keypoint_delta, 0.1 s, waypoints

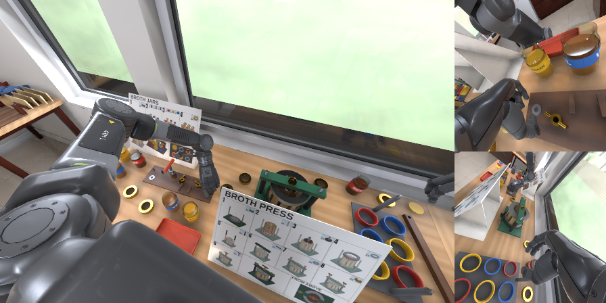R 552 393 177, 0 100 0, -77 0 64, 31, tips 15 23 124, 23 69 125, 7 70 125, -10 40 66, -21 39 59. L -90 658 355, 0 100 0, -24 0 97, 21, tips 16 -21 106, 17 -72 107, 6 -43 74, -10 -40 66, -21 -39 60. Base. Head 27 48. Camera 686, 0 75 67, 100 0 0

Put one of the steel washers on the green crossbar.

R499500500498500504504500497t500500500i500500500l501500500 L500521500500499496499499504t501499500i500501500m500500500r500500500l500500500 B500500500 E497499
